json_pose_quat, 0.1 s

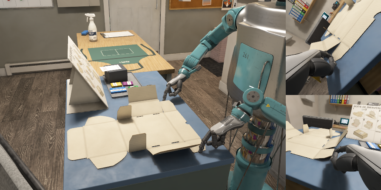R 375 -189 864, 9 58 -81, 100 -6 7, 0, tips 33 78 94, 28 113 120, 5 40 64. L 368 200 854, 9 18 -98, -100 -2 -10, 0, tips 33 -78 94, 27 -110 121, 5 -41 64. Base. Camera 808 801 1430, -23 -86 -45, -97 26 0
{"right": {"position": [0.375, -0.189, 0.864], "rotation": [0.183, -0.686, -0.660, -0.245], "gripper": 0.000, "thumb": [0.033, 0.078, 0.094], "index": [0.028, 0.113, 0.120], "middle": [0.005, 0.040, 0.064]}, "left": {"position": [0.368, 0.200, 0.854], "rotation": [0.095, -0.713, 0.694, 0.029], "gripper": 0.000, "thumb": [0.033, -0.078, 0.094], "index": [0.027, -0.110, 0.121], "middle": [0.005, -0.041, 0.064]}, "base": [0.000, 0.000, 0.000]}

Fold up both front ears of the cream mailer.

{"right": {"position": [0.373, -0.171, 0.881], "rotation": [0.185, -0.680, -0.666, -0.244], "index": [0.035, 0.106, 0.122], "middle": [0.005, 0.040, 0.063]}, "left": {"position": [0.367, 0.197, 0.851], "rotation": [0.089, -0.706, 0.702, 0.034], "index": [0.034, -0.106, 0.122], "middle": [0.005, -0.041, 0.063]}}
